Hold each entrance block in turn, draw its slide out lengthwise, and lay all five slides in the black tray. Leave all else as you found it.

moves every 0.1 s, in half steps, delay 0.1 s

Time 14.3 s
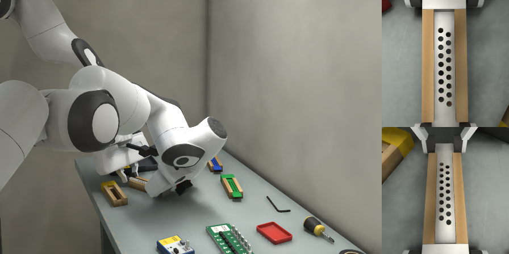C517 R480645566449578537558500581040e443559455 L455644584529593479442500419024e373512566

R500500500500500500490
R501500498500500500490
R500500500500500500490
hold
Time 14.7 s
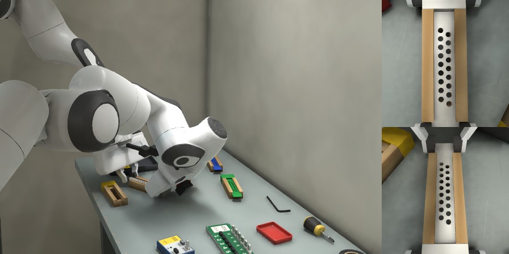C517 R480645566449578537558500581040e443559455 L455644584529593479442500419024e373512566

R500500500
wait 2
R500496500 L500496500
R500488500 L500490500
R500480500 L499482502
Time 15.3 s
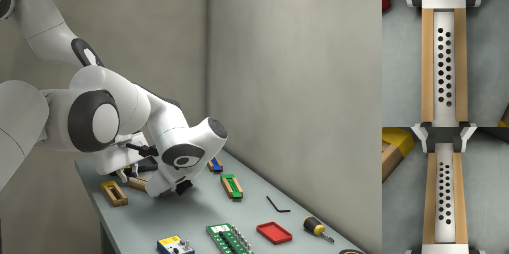C517 R480645566449578537558500581040e443559455 L455644584529593479442500419024e372512565

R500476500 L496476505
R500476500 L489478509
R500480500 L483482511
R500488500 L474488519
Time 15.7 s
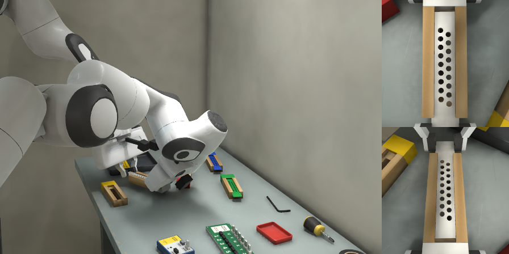C517 R480640566449578537558500581040e443556455 L454639585529593479442500419024e369510564

R500496500 L465494528
L455498533
L452500534
L450500535
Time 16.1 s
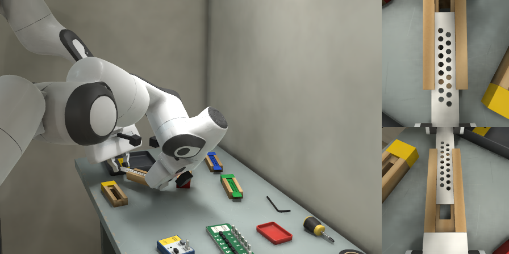C517 R480638566449578537558500581039e443556454 L446638590529593479442500419024e364508563

L451500536
L457500532
L466500524
L475502517
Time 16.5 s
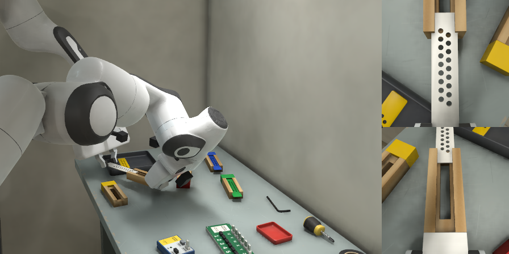C517 R480638566449578537558500581039e443556454 L436638597530593479442500419024e359506563

R500502500 L485500512
R500512500 L494500506
R500524500
R500528500
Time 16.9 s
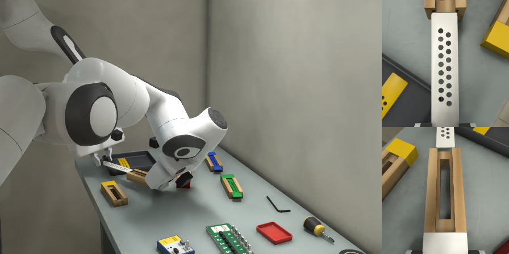C517 R480639566449578537558500581039e443556455 L432638600529593479442500419024e357506563

R502524501500500500517
R500516500
hold
L498500499
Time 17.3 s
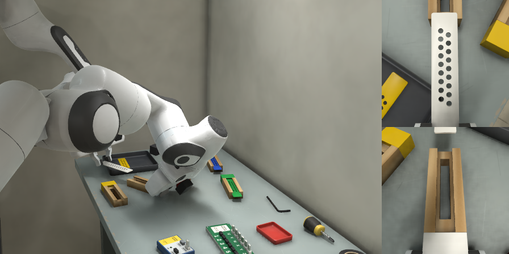C517 R480644566449578537558500581039e443559455 L432638600529593479442500419024e357506563

R500504500
R500500500
hold
hold
hold
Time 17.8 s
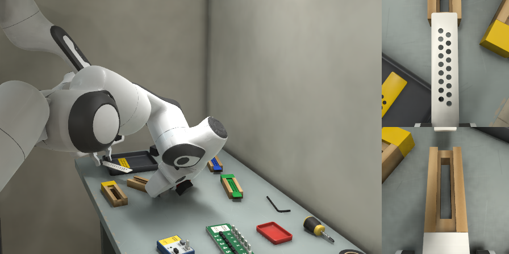C517 R480645566449578537558500581056e443559455 L432638600529593479442500419024e357506563

R502492501 L500494500
R503484499 L501484503502502501500
R506466496500502500500 L506468515506506500500
R510456495499506497500 L515460529510514497500
R516456501496520492500 L528472554515528494500
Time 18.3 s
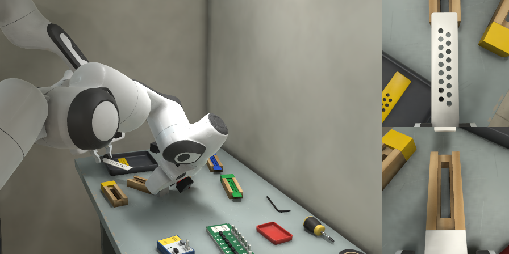C517 R480641565449578537559500581056e443557455 L433634601529594480440502420024e354505562

R518466510492536487500 L541492578518538496500
R521480518492546487500 L548512589515540501500
R522492522493550489500 L546518588507540505500
R527506526496554492500 L542522580497536508500
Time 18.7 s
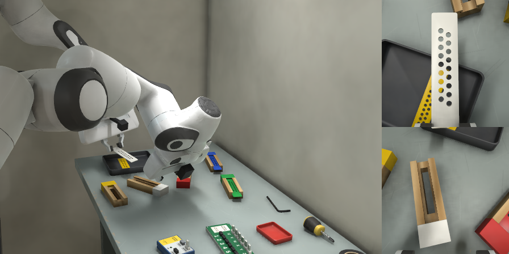C517 R484633567465583544576498565056e438549454 L440631616525595484421511439024e360507568

R524510529501556496500 L535522569493532508500
R526512530506558502500 L523518548491524507500
R527514531509556505500e479530523 L513512530491516507500
R522512527511548506500 L507506515494508504500
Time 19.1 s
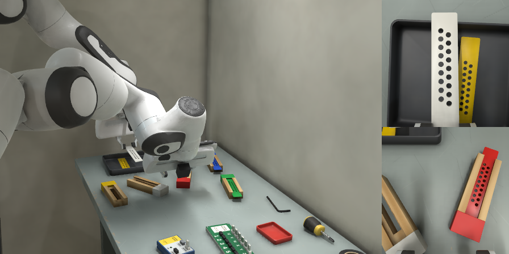C517 R490634573487583554596497528056e433551456 L448636631514596475408503461024e371515580

R518506521511538504500 L504502506497504501500
R513502511510526501500
R506502508506516500500
hold
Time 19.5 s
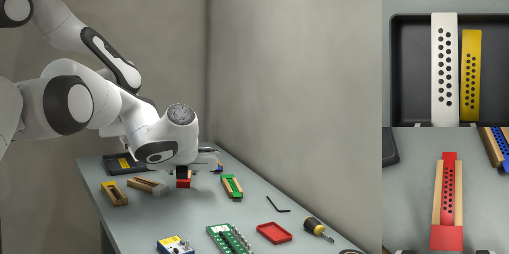C517 R494636577501579562600500498056e430556460 L449637633511595471406500465024e373517583

R501500503502502501500
R501500498
hold
hold
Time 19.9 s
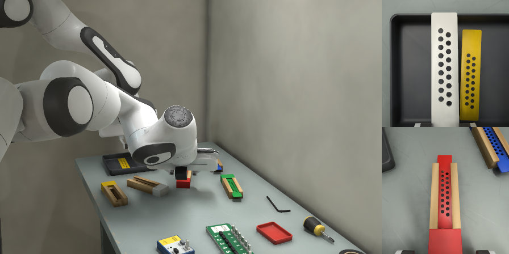C517 R495636578503578563600500495056e430556460 L449637633511595471407500464024e373517583

L500512500
L500522500
L500530500
L500530500
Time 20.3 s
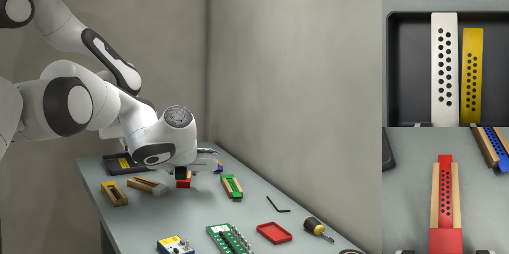C517 R494636578503578563600500495056e430556460 L449640633511595471407500465024e375519584

L500524500
L500518500500500500510
L500510500500500500506
hold
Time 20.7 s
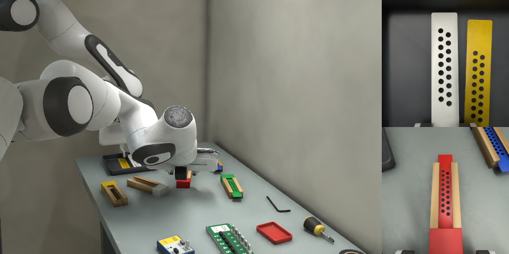C517 R494636578503578563600500495056e430556460 L449644633511595471407500465024e376520585

hold
L500500500
hold
hold
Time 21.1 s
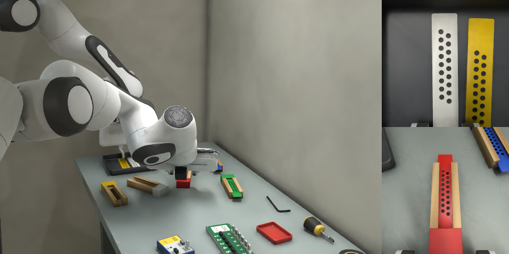C517 R494636578503578563600500495056e430556460 L449645633510595471407500464030e376520586

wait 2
L500490500
L503478499501500498510
L508458496503502497500
L520446492506506494500
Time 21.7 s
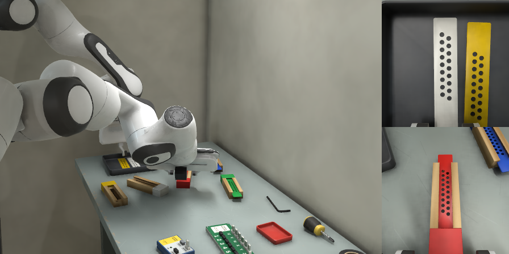C517 R494636578503578563600500495056e430556460 L449642633511595472407501465030e375519585

L554448479515512488500
L587464463520520484500
L609484449515526486500
L615498449507526492500
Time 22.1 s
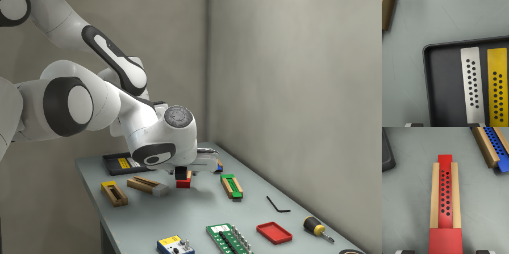C517 R495636578503578563600500495056e430556460 L463632627517597481404513476040e374516579

R501500503 L616508447496526501500
L609510447489526507500e562558524
R500500500 L594512456485524514500
L573514468481520517500
